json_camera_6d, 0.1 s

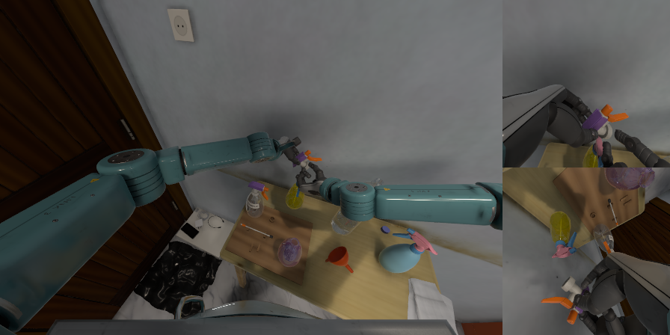R 193 3 582, 3 -70 71, -60 55 57, 6, tips 16 31 123, 16 60 124, 6 44 73. L 166 -34 606, 69 50 51, 0 71 -70, 17, tips 13 -28 124, 21 -60 125, 3 -60 126. Base. Head 0 46. Camera 744, 0 -70 -72
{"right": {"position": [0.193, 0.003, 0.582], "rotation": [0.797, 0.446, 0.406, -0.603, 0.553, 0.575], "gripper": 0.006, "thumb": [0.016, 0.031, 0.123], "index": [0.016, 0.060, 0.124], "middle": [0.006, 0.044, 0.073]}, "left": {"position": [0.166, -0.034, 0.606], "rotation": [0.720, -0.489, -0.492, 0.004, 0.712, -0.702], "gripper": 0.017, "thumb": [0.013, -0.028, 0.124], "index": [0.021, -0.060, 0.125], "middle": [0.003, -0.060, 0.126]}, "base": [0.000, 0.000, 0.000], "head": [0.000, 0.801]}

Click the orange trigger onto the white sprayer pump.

{"right": {"position": [0.195, 0.002, 0.582], "rotation": [0.825, 0.424, 0.373, -0.564, 0.580, 0.588], "gripper": 0.004, "thumb": [0.015, 0.031, 0.123], "index": [0.016, 0.062, 0.124], "middle": [0.006, 0.043, 0.074]}, "left": {"position": [0.166, -0.034, 0.606], "rotation": [0.720, -0.489, -0.492, 0.004, 0.712, -0.702], "gripper": 0.002, "thumb": [0.014, -0.049, 0.118], "index": [0.020, -0.048, 0.121], "middle": [0.004, -0.052, 0.122]}, "base": [0.000, 0.000, 0.000], "head": [-0.001, 0.801]}
